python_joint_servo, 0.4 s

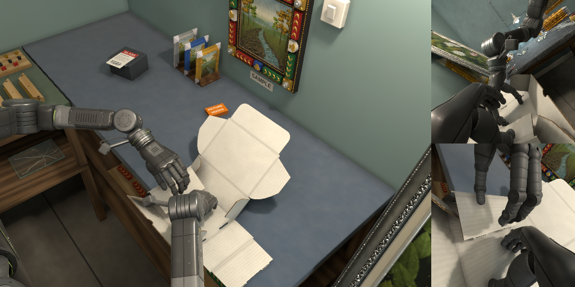R joints 43 29 -56 100 37 -64 19, 483 -56 17, 2 0 -100, 80 61 1, 65, tips 15 7 124, 21 87 125, 4 87 125, -12 87 122, -28 89 109. L joints 52 39 -63 92 110 -46 -59, 457 30 86, 5 -43 -90, -10 90 -43, 50, tips 14 -17 124, 21 -82 125, 4 -83 125, -12 -83 122, -28 -86 109. Torso joints 307. Base. Camera 131 -576 928, 45 55 -70, 78 -63 0
right.servo_j([0.743, 0.504, -0.981, 1.744, 0.654, -1.117, 0.325])
right.gripper.move(0.065)
right.move_thumb(0.015, 0.007, 0.124)
right.move_index(0.021, 0.087, 0.125)
right.move_middle(0.004, 0.087, 0.125)
right.move_ring(-0.012, 0.087, 0.122)
right.move_little(-0.028, 0.089, 0.109)
left.servo_j([0.912, 0.672, -1.101, 1.602, 1.911, -0.805, -1.025])
left.gripper.move(0.050)
left.move_thumb(0.014, -0.017, 0.124)
left.move_index(0.021, -0.082, 0.125)
left.move_middle(0.004, -0.083, 0.125)
left.move_ring(-0.012, -0.083, 0.122)
left.move_little(-0.028, -0.086, 0.109)
torso.move(0.307)
base.move(0.000, 0.000, 0.000)

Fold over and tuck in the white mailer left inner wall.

right.servo_j([0.717, 0.508, -0.985, 1.741, 0.627, -1.078, 0.330])
right.gripper.move(0.050)
right.move_thumb(0.018, 0.015, 0.125)
right.move_ring(-0.012, 0.088, 0.122)
right.move_little(-0.027, 0.089, 0.109)
left.servo_j([1.078, 0.702, -1.212, 1.660, 1.798, -0.867, -0.812])
left.gripper.move(0.060)
left.move_thumb(0.016, -0.007, 0.125)
left.move_index(0.021, -0.083, 0.125)
left.move_ring(-0.012, -0.084, 0.122)
left.move_little(-0.028, -0.085, 0.109)
